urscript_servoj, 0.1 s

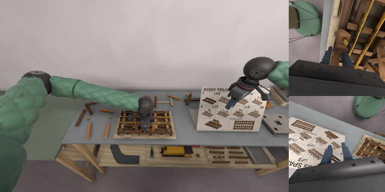R joints 117 82 -119 132 91 -86 16, 542 -428 1162, 0 0 -100, -54 84 0, 30. L joints 79 32 -105 125 70 -78 7, 529 4 957, 0 0 -100, 100 1 0, 30. Torso joints 830. Base. Head 1 43. Camera 145 -2 1594, 73 2 -69, 3 -100 0
servoj([2.0343, 1.4281, -2.0732, 2.2958, 1.5832, -1.4983, 0.2774]) # right
rq_move(186) # right
servoj([1.3856, 0.5506, -1.8379, 2.1778, 1.2187, -1.3682, 0.1215]) # left
rq_move(184) # left
set_torso([0.830])
set_base([0.000, 0.000, 0.0000])
set_head([0.0251, 0.7499])

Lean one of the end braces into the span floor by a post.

servoj([1.4010, 0.5544, -1.8221, 2.1908, 1.2420, -1.3823, 0.1228]) # left
set_base([0.000, 0.000, 0.0002])
set_head([0.0226, 0.7494])
